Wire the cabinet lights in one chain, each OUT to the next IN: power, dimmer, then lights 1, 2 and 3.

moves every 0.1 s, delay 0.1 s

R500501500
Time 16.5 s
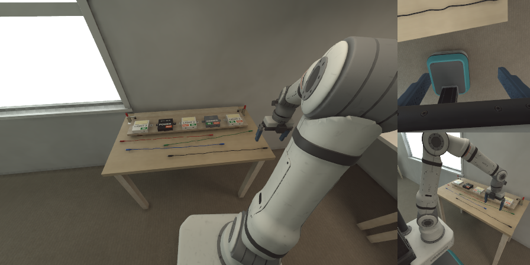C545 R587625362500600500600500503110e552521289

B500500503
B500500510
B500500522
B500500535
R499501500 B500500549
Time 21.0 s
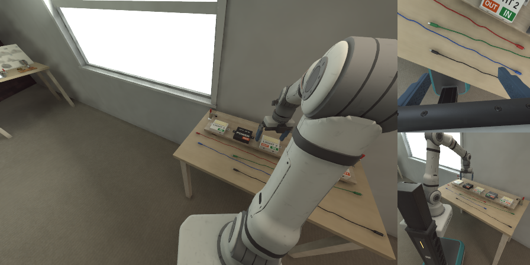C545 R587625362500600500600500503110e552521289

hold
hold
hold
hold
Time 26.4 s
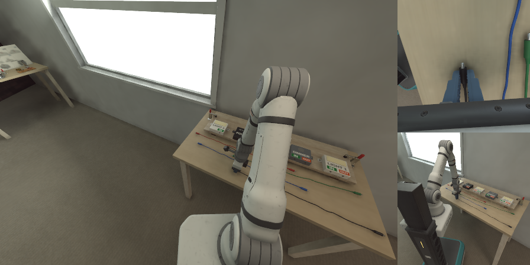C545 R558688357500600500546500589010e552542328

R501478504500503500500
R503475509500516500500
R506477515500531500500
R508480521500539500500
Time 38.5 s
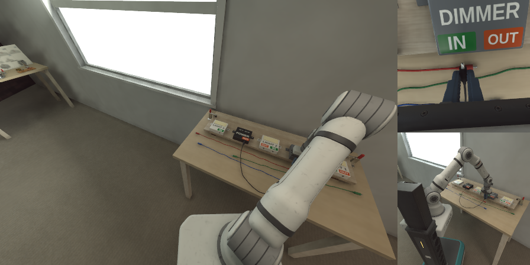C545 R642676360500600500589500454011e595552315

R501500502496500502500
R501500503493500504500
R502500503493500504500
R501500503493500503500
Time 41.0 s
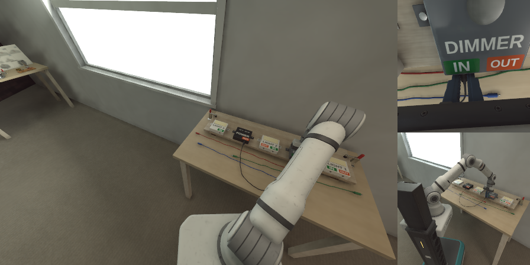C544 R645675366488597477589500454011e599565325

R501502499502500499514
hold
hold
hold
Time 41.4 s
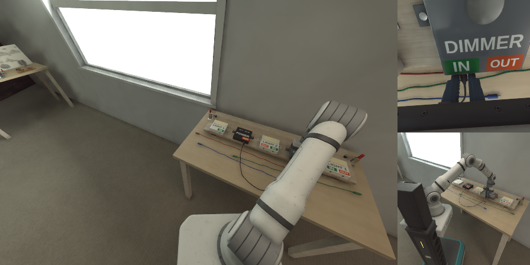C545 R645675366489597478589500454017e599564324

hold
hold
R499499499
R498490496
R498481491501503500500
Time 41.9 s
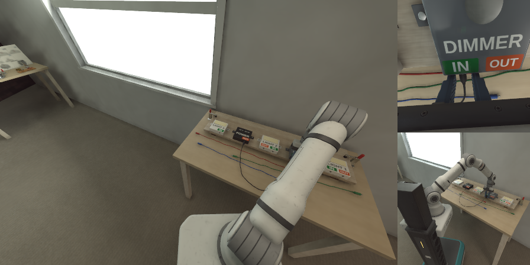C545 R645675365489597478589500454025e599564324

R499484485502516498500
R499492480504530497500
R499498477505537496500
R500500474504539495500
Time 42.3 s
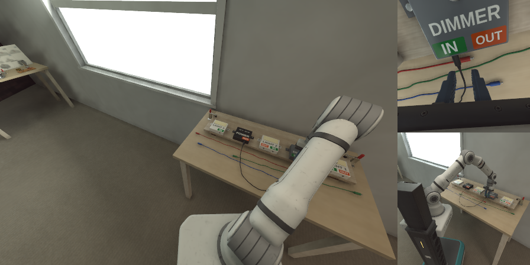C545 R644669360487598485576500435025e597556318

R501501473503540494500
R501501473502540494500
R501500473502539494500
R502501473501539493500
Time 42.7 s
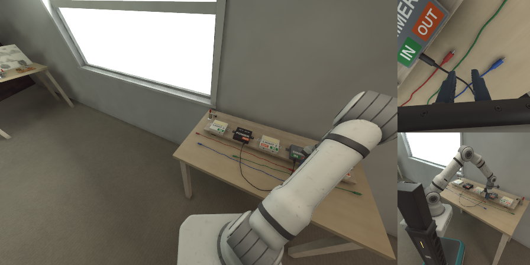C545 R644669348490599497526500403025e596548308

R502503473499539493500
R501506474498537494500
R501512476499528496500
R501517478499518497500
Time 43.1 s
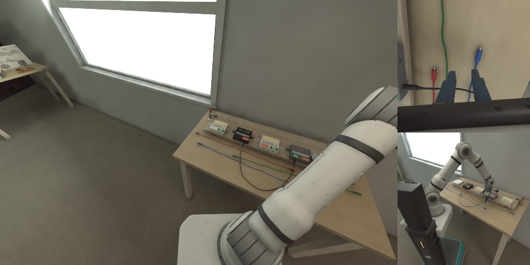C545 R645670337499600500469500405025e594543301

R500518484499508499500
R500515491500502500500
R500509496
hold
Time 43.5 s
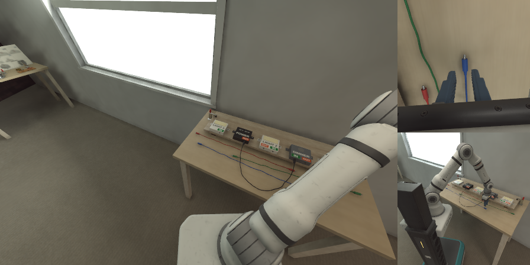C545 R646676329502600499454500411025e597544300

hold
hold
R500511500500502501500
R499521500500504501500
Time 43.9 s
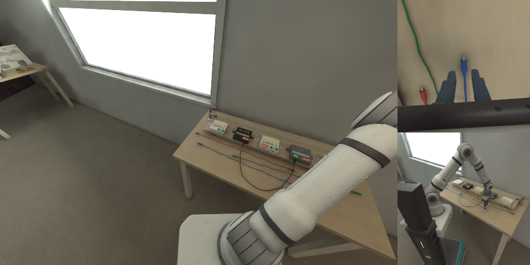C545 R645677329502600499454500411025e598544300

R499524500500503501500
R499520500
R500515500
R500510500500500500475
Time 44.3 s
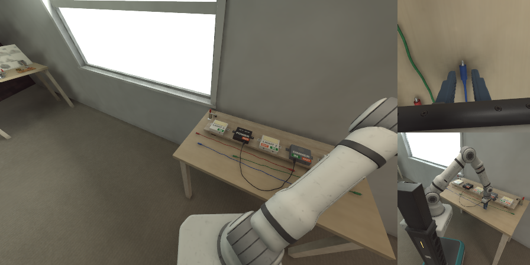C545 R645686329500600499451499413025e602550303

R500505500
hold
hold
hold
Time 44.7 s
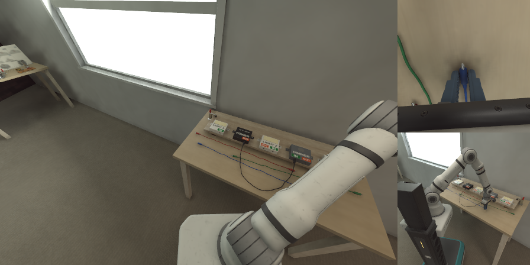C545 R645688329500600499451499413011e603551303

hold
R500499500
R502489500
R505477500500497500500
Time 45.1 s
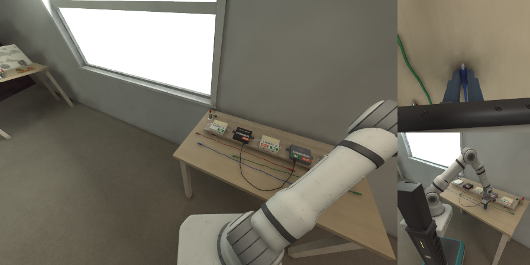C545 R645687329500600499451499413010e603551303

R510473500500484500500
R516477501500469500500
R523481501500461500500
R527483501500459500500
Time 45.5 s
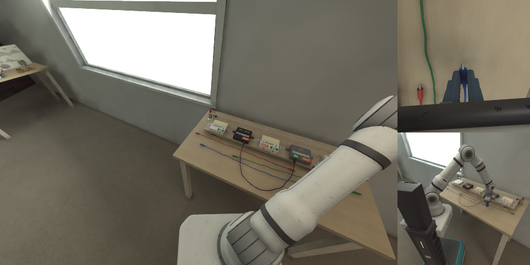C545 R651677330500600500480500402010e600546300

R528487501500458500500
R529492501500458500500
R530497501500458500500
R531500502500458500500
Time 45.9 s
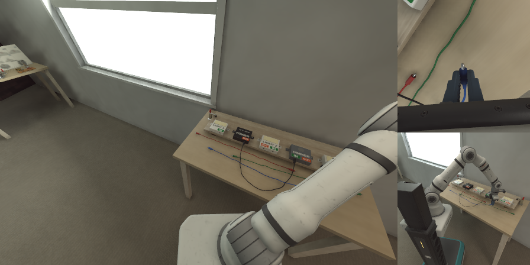C545 R663671330500600500541500409010e603548298

R530502504500459500500
R529504507500461499500
R528508514500472499500
R525512520500485500500
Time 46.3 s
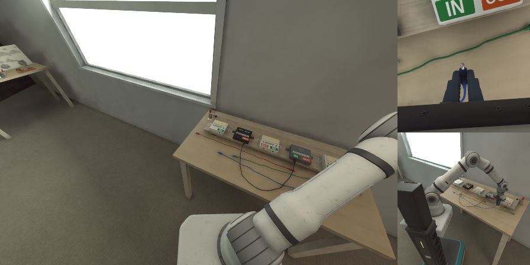C545 R676672333500600500585500447010e610555299

R518512520
R510509515
R504504507
R501502502
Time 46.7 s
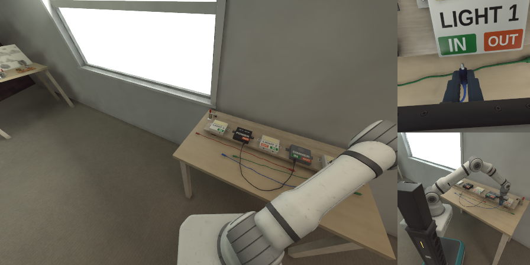C545 R683676340500600500589500454010e615565303

hold
hold
R500500501
R501500503
R502501505
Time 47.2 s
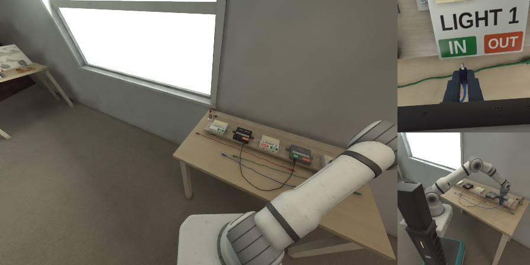C545 R683676340500600500589500453010e615565304

R502501505
R501501505
R501500505
R502501506
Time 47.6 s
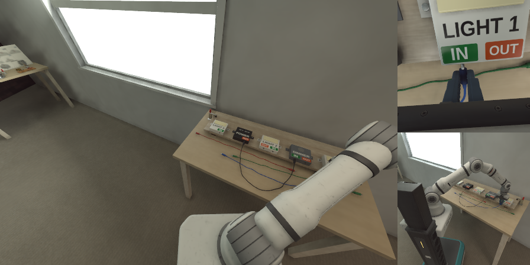C545 R683676343500600500589500453010e615567305

R503501505
R504502505
R504502506
R505502507
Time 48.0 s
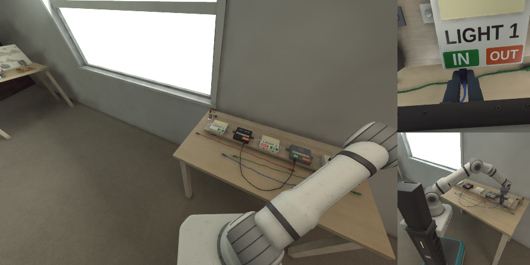C544 R684675345499600500589500454010e616568306

R505502509501500499500
R506502510
R506502510
R501502501500500500500
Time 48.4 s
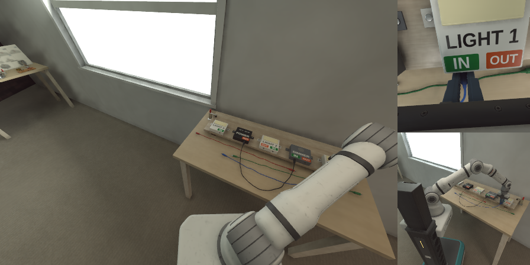C544 R685675346499600499589501454010e617570308

R501502501501500499500
hold
hold
hold
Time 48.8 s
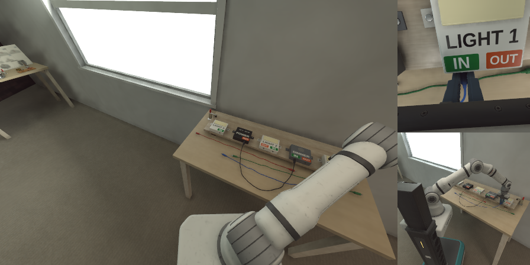C544 R685676346500600500589500454010e616569307

hold
R501502500501500499500
R500502499501500499515
hold
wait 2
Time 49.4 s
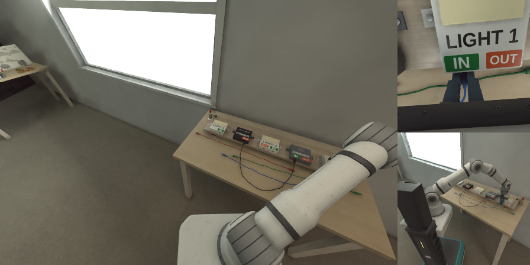C545 R685676345500600501589500454013e616569306

hold
hold
R500498500
R497488499
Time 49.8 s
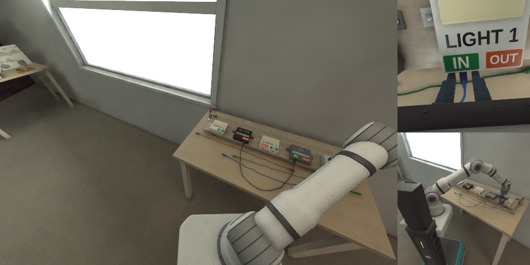C545 R685676345500600501589500454025e616569306

R490479499500498500500
R470482505500492500500
R451492512500485500500
R442498518500482500500
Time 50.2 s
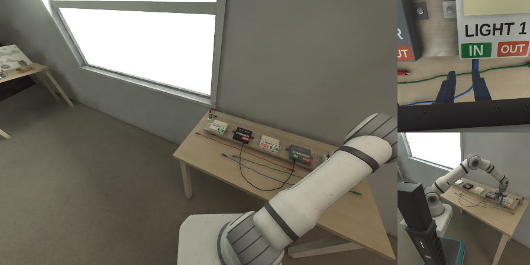C544 R676669347501600501592500461025e611561306

R440500519500482500500
R440500518500482500500
R439500518500481501500
R439501518500481501500
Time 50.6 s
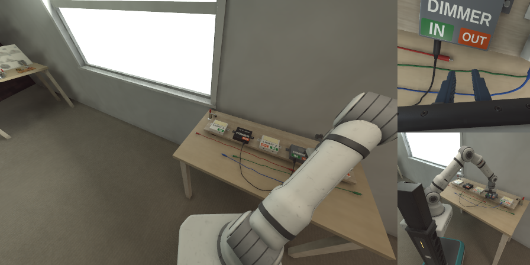C545 R650669354501600501599499488025e597550309

R440501519500482501500
R440500519500482500500
R439500518500482500500
R439501518500482501500
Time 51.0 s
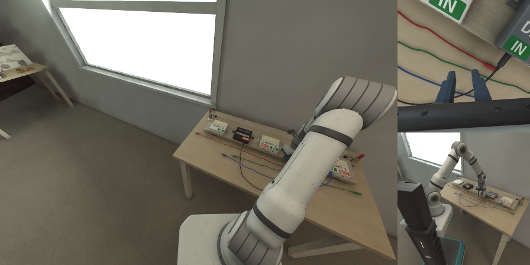C545 R623669362501600501599499516025e584543313

R440501519500482501500
R440501519500482500500
R440501518500482500500
R440501518500482501500
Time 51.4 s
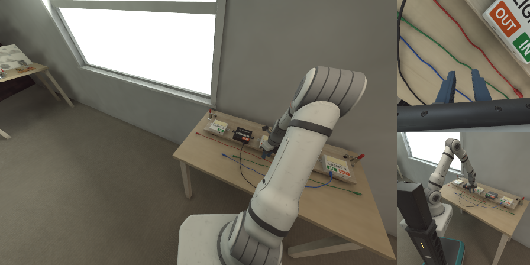C545 R597669370501600501591499542025e570539317

R440500519500482501500
R440500519500482501500
R439501518500482501500
R440502519500482501500
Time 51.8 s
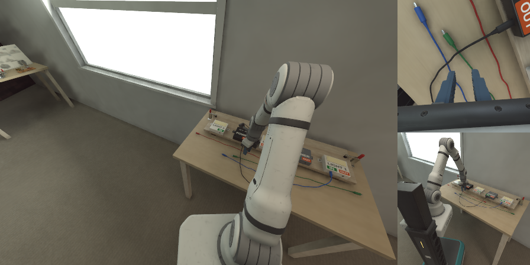C545 R571669378500600501576500565025e557537321

R442503519500482501500
R449511516500486501500
R460519512501490500500
R476521507501495500500
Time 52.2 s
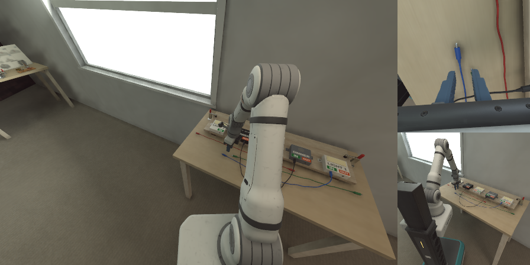C545 R547672385500600500559500581025e545539327

R488517504
R496509501500500501500
hold
hold
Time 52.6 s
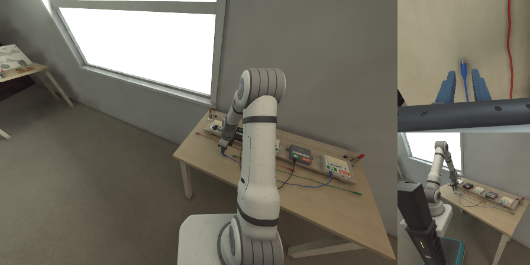C545 R542677386500600501556500583025e541544331

hold
R500501500
R502506499
R505516497
R505522496
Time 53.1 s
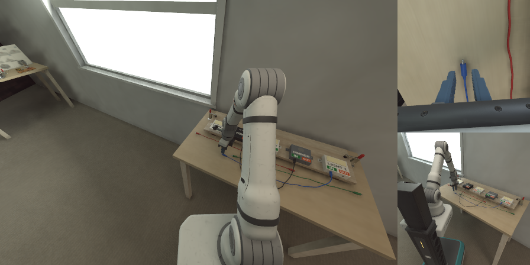C545 R542678386499600501556500583025e541544332

R503522498
R501518499
R500513500
R500507500500500499475
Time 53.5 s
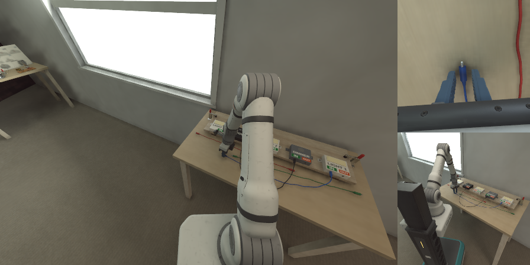C545 R544687385499600501556500583025e542549337

hold
hold
hold
hold
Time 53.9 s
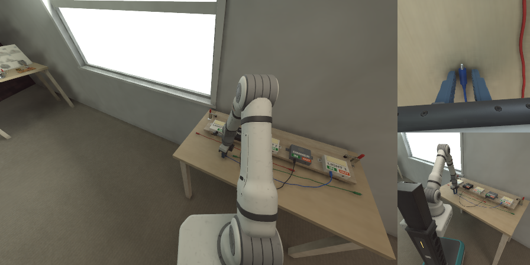C545 R544688385500600501556499583025e542550338

hold
hold
hold
hold
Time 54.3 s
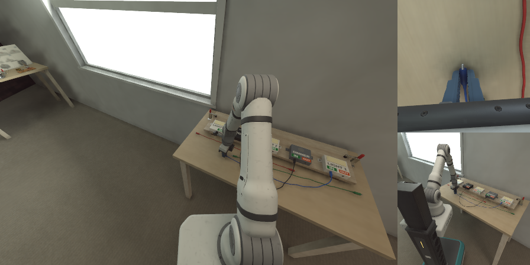C545 R544688385500600501556499583011e542550338

hold
R500494499
R501482499
R503466499500507500500
R506451498499521501500
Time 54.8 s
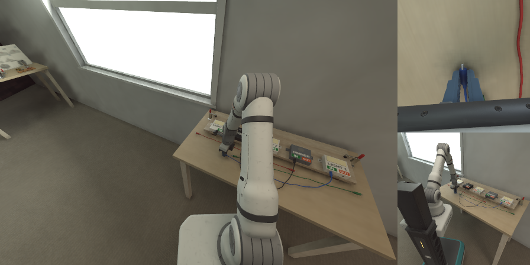C545 R544685385500600501556499583011e542547335

R510444496499532501500
R514443495500537500500
R525453491500533499500
R541470485499526500500
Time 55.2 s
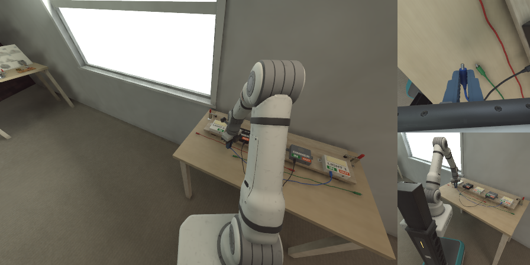C545 R548661383500600501585500553011e543535320

R553487480499520500500
R557498479500516500500
R558503478500514499500
R559505478500513499500
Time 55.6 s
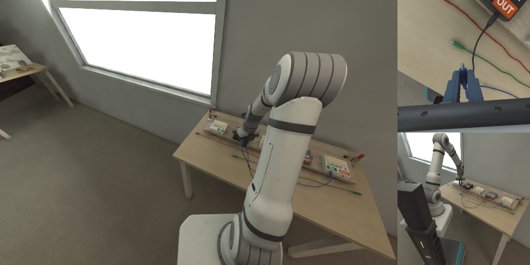C545 R568653376499600501598500522011e552530311

R559506478500513500500
R559506478499513500500
R559505478499513499500
R559504478500514499500
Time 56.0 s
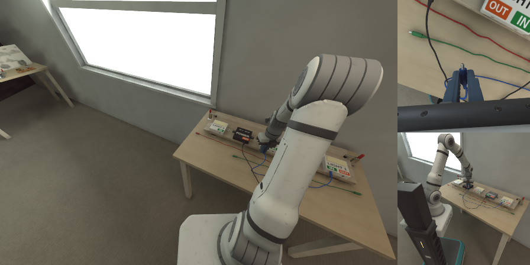C545 R594655367499600500600501502011e563531309

R559504478500514499500
R559505478500513499500
R558508479500513499500
R557512479500514499500
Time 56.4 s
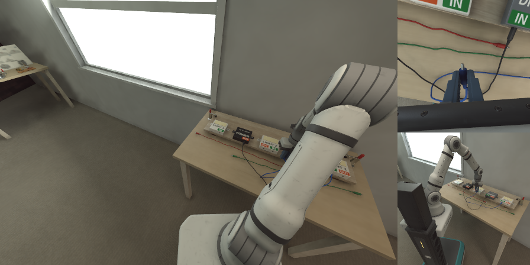C545 R620656357500600501598501481011e576534306

R555521480499514499500
R550532483499514500500
R543536494500512500500
R534533509500508499500
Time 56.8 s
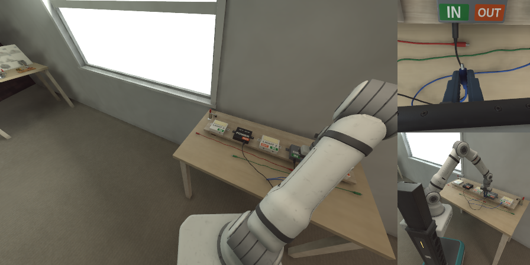C545 R643664349499600500592500461011e591543306

R524525517
R514516518500501499500
R506508512
R502503505
